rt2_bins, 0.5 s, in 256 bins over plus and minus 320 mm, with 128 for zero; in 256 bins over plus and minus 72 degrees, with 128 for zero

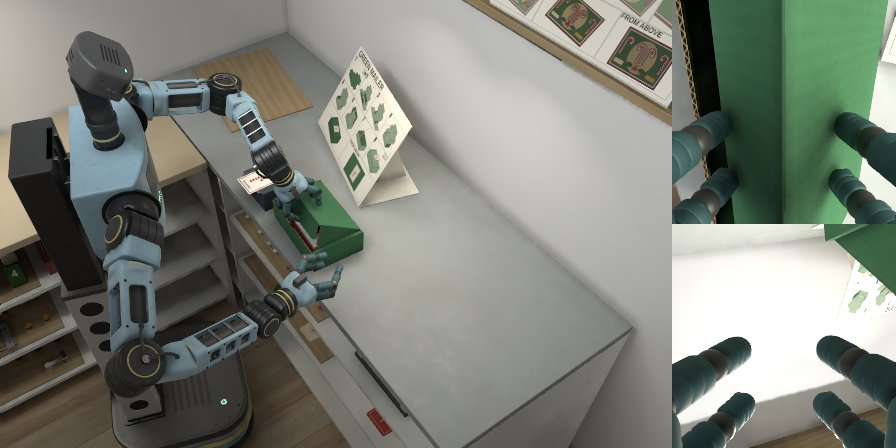R 473 -261 171, 84 52 -12, -50 85 15, 35, tips 19 -25 131, 19 26 131, -19 25 131, -19 -25 131. L 477 -3 131, 36 8 -93, 91 21 37, 54, tips 19 35 131, 19 -36 131, -19 -35 131, -19 35 131. Base. Camera 237 -1228 1394, 17 66 -73, 96 -28 -2

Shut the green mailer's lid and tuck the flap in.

0 128 128 128 128 128 128 176 128 128 128 128 128 128 128 128 128 128 128 128 123 127 122 127 134 128 150 128 126 128 128 130 127 128 130 128 128 125 127 128 128 128
